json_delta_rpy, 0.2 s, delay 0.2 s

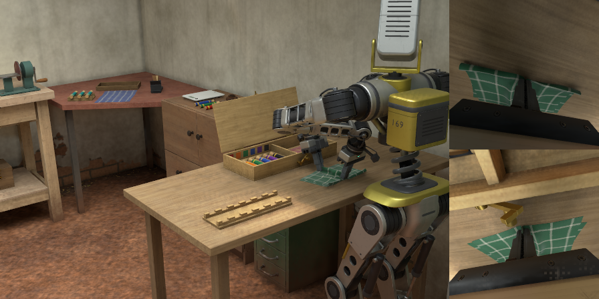R 402 0 16, -34 -6 -94, 18 -98 0, 3. L 285 -22 16, 34 5 -94, -17 98 -1, 2. Base. Camera -1274 1376 833, 83 -46 -32, -50 -87 -4

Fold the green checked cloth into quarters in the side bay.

{"right": {"position": {"x": 0.3, "y": -0.1, "z": 41.8}, "grip": 0.03}, "left": {"position": {"x": 0.2, "y": -0.3, "z": 41.4}, "grip": 0.03}}
